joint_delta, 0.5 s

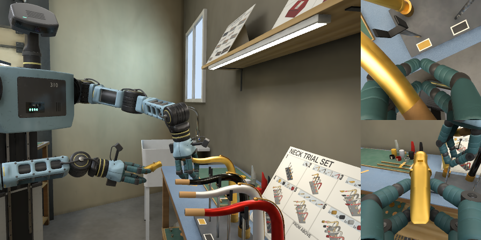R joints 27 22 -63 99 -1 -20 124, 499 107 166, 62 74 -25, 77 -64 2, 18, tips 19 -18 130, 19 17 130, -19 5 125, -19 -5 125. L joints 81 8 -86 39 -112 82 -50, 653 156 170, 16 19 -97, 14 -98 -17, 0, tips 19 6 130, 19 -8 130, -19 -5 130, -19 9 130. Torso joints 825. Base. Camera 1046 -660 427, -47 88 -7, 88 47 1

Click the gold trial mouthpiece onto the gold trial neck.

R501500500499501500500485t499533481i499453461m500468473r500532473 L501477485473493508461500t500499500i500502499m500503499r500497499 B500500500
